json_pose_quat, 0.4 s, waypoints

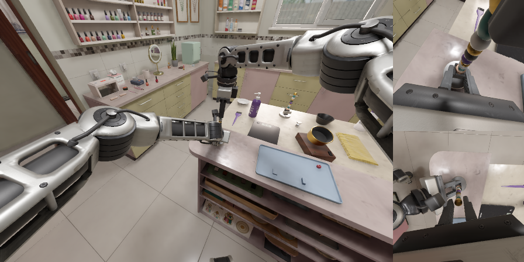R 587 -168 902, 0 0 -100, 94 -35 0, 23. L 585 -165 769, 64 -32 -70, -44 -90 0, 23. Base. Camera 125 -9 1194, 77 -8 -64, -11 -99 0
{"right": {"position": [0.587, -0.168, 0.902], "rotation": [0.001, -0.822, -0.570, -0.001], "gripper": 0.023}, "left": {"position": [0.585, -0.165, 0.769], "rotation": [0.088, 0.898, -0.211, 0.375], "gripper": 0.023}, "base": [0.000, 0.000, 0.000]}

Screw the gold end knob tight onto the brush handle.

{"right": {"rotation": [0.002, -0.496, -0.868, 0.000]}, "left": {"rotation": [0.088, 0.899, -0.211, 0.374], "gripper": 0.018}}
